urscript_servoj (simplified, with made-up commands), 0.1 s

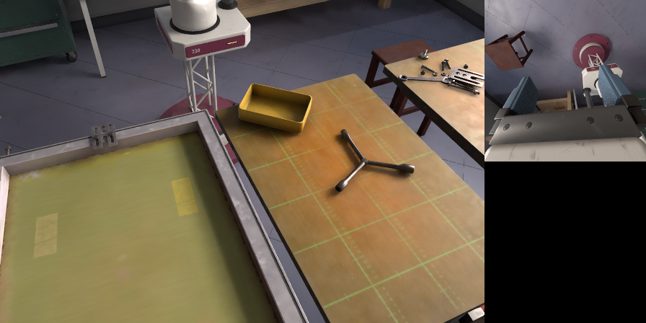R joints -27 -10 16 104 0 70 27, 580 289 303, 0 0 -100, 0 -100 0, 94. Camera 1507 -394 602, -61 25 -75, 38 92 0
servoj([-0.4760, -0.1737, 0.2817, 1.8089, 0.0000, 1.2247, 0.4762])
rq_move(0)

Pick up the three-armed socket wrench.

sync()
